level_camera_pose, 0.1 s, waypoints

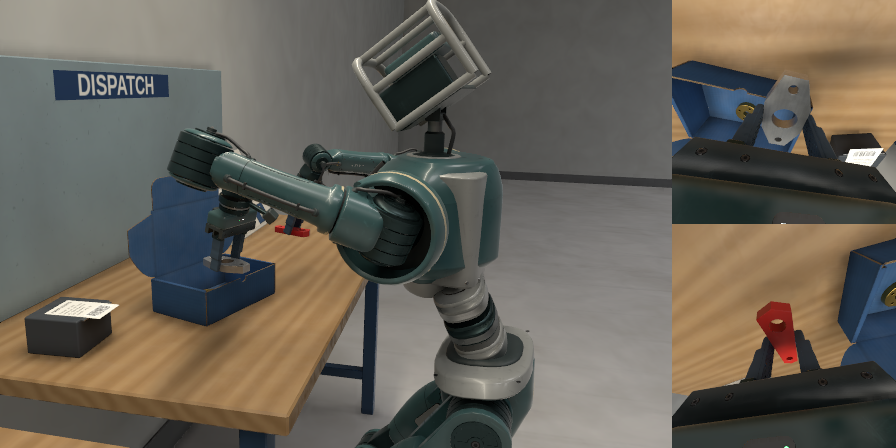R -110 378 1562, -31 93 17, -50 -1 -87, 30. L -232 379 1243, -19 98 11, -50 0 -87, 54. Base. Camera 515, 0 23 97, 100 -2 0
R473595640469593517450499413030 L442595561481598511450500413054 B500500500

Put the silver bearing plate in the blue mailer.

R473595641469593517450499413000 L442595561481598511450500414044 B499511501
